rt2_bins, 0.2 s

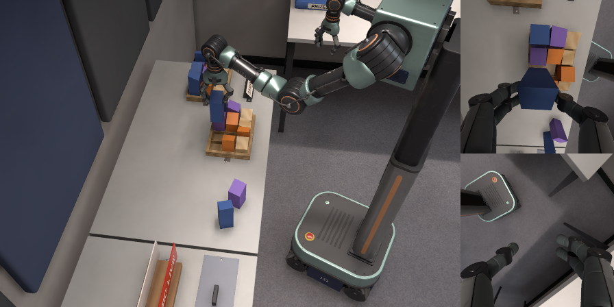R 382 -346 167, 0 0 -100, 92 -39 0, 59, tips 0 -39 145, 12 37 147, -12 38 147. L 596 241 231, 0 -1 -100, -92 -39 0, 42, tips 0 30 145, 12 -29 146, -12 -29 146. Base. Camera -57 1262 1365, 32 -55 -77, -87 -50 0

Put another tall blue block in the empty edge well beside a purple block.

0 128 128 128 128 128 128 134 128 128 128 128 128 128 128 128 128 127 129 122 129 126 126 200 128 128 128 128 128 128 128 128 128 128 128 128
